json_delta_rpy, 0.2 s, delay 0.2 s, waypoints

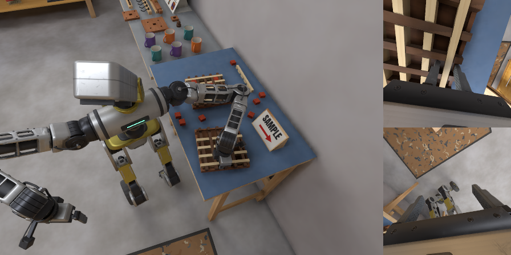R 315 -345 192, 0 0 -100, -50 -86 0, 110. L 354 283 37, 0 1 -100, 92 -40 0, 32. Base. Camera 649 -88 983, -47 31 -83, 51 86 3

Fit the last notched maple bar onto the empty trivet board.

{"right": {"position": {"x": 0.0, "y": 0.0, "z": -0.1}, "rotation": {"roll": 0.0, "pitch": 0.0, "yaw": 0.4}}, "left": {"position": {"x": -1.2, "y": 5.3, "z": 40.9}, "rotation": {"roll": 0.0, "pitch": 0.1, "yaw": 0.0}}, "base": {"forward": 0.0, "left": -0.1, "turn_left": 0.0}}
